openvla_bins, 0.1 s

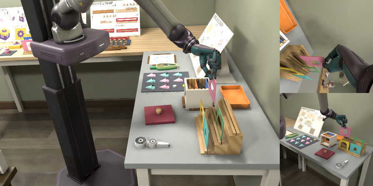R 279 -64 973, 9 95 -29, 96 -16 -22, 0, tips 15 37 124, 17 49 125, 6 44 65, -9 41 57, -21 40 52. Base. Camera 669, -8 -86 -50

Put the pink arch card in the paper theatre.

127 119 144 128 128 128 0 128 128 128 128 128 128 128 129 128 127 129 127 128 128 128 128 128 128
